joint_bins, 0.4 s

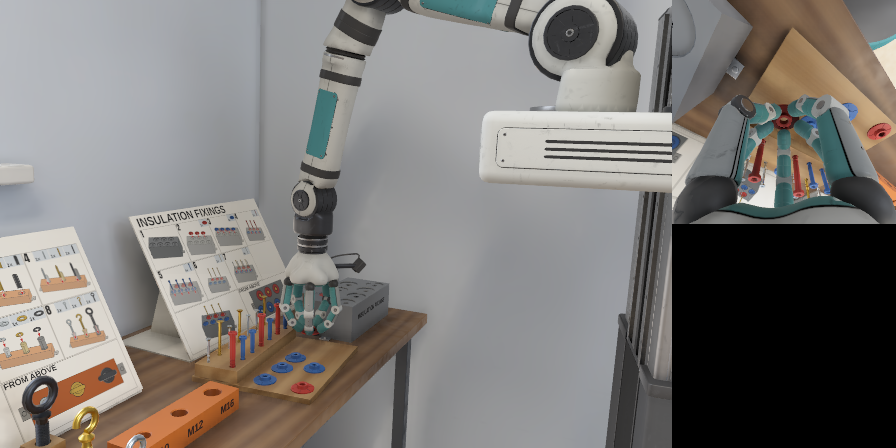R joints 17 63 103 1 14 -91, 509 -139 60, 0 0 -100, 30 96 0, 25, tips 0 -20 145, 21 -8 146, 13 17 146, -12 17 146, -20 -7 146. Torso joints 864. Base. Camera 99 858 432, 34 -93 -15, -94 -35 3

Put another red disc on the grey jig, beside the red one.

147 104 132 127 149 110 16 128 128 128 128 128 128 128 128 128 128 128 128 128 128 128 128 128 128 128
